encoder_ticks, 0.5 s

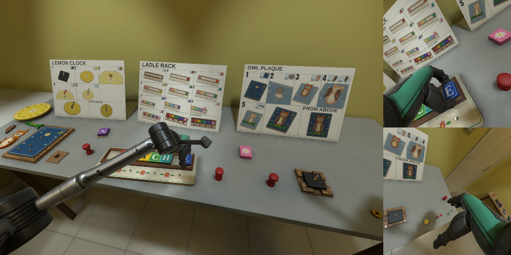R joints 115 90 -85 126 -114 100 -106, 421 -411 270, -1 0 -100, 69 -72 -1, 96, tips 15 -12 123, 21 106 124, 4 106 125, -13 107 122, -28 104 102. L joints 42 41 -47 115 25 -82 57, 512 127 40, 0 -6 -100, -100 -6 0, 40, tips 15 -19 124, 24 -73 125, 6 -73 125, -10 -42 56, -22 -42 51. Torso joints 233. Base. Head 11 32. Camera 149 18 494, 76 17 -63, 20 -98 -3
3358,3076,1076,3480,751,3191,844,96,15,-12,123,21,106,124,4,106,125,-13,107,122,-28,104,102,2530,2510,1508,3362,2329,1117,2699,40,15,-19,124,24,-73,125,6,-73,125,-10,-42,56,-22,-42,51,233,0,0,2048,2178,2407

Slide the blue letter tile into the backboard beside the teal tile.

3358,3075,1076,3480,751,3192,845,96,15,-12,123,21,106,124,4,106,125,-13,107,122,-28,104,102,2549,2497,1499,3337,2340,1087,2677,25,15,-30,122,23,-67,124,6,-68,124,-11,-42,57,-21,-41,52,233,0,0,2048,2179,2406
